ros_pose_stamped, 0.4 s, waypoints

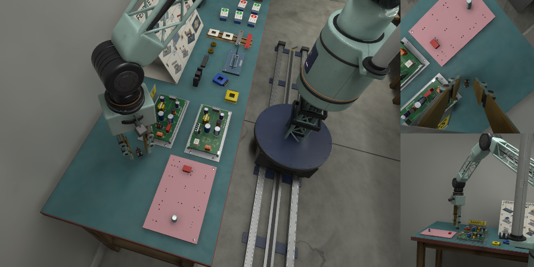R 667 696 52, 0 0 -100, 76 65 0, 43. Base. Camera 418 1045 772, 9 -54 -84, -96 -28 7
pose: {position: {x: 0.6667, y: 0.6964, z: 0.0518}, orientation: {x: 0.419, y: 0.908, z: 0.000, w: 0.001}}
gripper: {position: 0.0431}
base: {forward: 0.0000, left: 0.0000, turn_left: 0.000}

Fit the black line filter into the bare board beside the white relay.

pose: {position: {x: 0.6668, y: 0.6964, z: 0.0349}, orientation: {x: 0.419, y: 0.908, z: 0.000, w: 0.001}}
base: {forward: -0.0001, left: -0.0001, turn_left: 0.000}
